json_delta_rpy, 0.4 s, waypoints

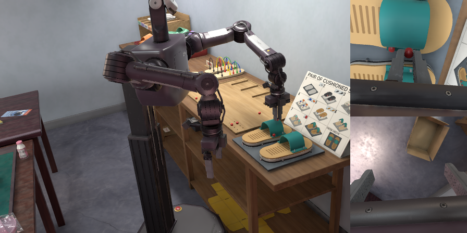R 389 -477 265, 0 0 -100, 0 100 0, 110. L 528 176 127, 0 0 -100, 77 64 0, 13. Base. Camera 699 -1495 953, -35 84 -42, 94 33 -13

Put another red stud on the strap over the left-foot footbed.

{"right": {"position": {"x": -0.1, "y": 0.3, "z": 0.5}}, "left": {"position": {"x": 28.4, "y": -9.9, "z": -51.1}, "rotation": {"roll": -0.1, "pitch": -0.5, "yaw": -0.2}, "grip": 0.07}, "base": {"forward": 0.3, "left": -0.5, "turn_left": 0.0}}
